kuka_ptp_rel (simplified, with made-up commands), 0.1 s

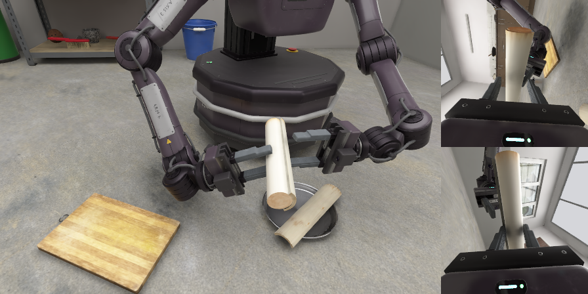R joints -10 49 -36 73 56 77 173, 409 -295 214, 53 73 43, -25 -35 90, 37. L joints 38 -4 -48 45 -68 32 88, 412 -229 218, -28 -96 6, -4 -5 -100, 56. Torso joints 54. Camera 710 -579 524, -71 40 -58, 48 88 2

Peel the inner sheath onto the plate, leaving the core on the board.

R: GRIP(28.2)
L: PTP_REL {A1 0.01, A2 -0.75, A3 -0.16, A4 -0.41, A5 0.50, A6 -0.26, A7 0.07}
